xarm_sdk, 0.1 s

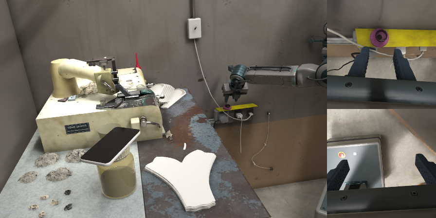R 359 -240 740, 0 0 -100, 0 -100 0, 110. L 708 96 646, 40 -46 -79, -75 -66 0, 39. Camera 117 1360 1212, 58 -71 -40, -79 -60 -8
right.set_servo_cartesian([359.4, -240.1, 740.4, 179.9, 0.1, 0.0])
right.set_gripper_position(850)
left.set_servo_cartesian([708.0, 96.4, 646.4, -179.9, -37.8, -49.0])
left.set_gripper_position(304)

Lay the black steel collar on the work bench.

right.set_servo_cartesian([359.2, -239.9, 740.4, 179.9, 0.1, 0.0])
left.set_servo_cartesian([722.0, 75.0, 638.2, -179.9, -37.9, -48.9])
